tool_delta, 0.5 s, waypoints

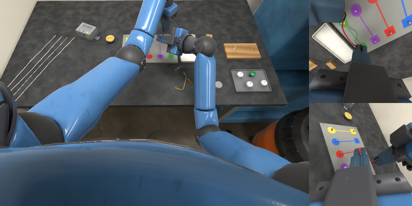R 27 488 522, -65 41 64, 22 -70 68, 3. L 53 511 612, 9 100 3, -69 4 72, 3. Camera 642, 0 92 40, 100 0 0

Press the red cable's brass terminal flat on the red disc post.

R499497501497498492497 L500501500504500500497
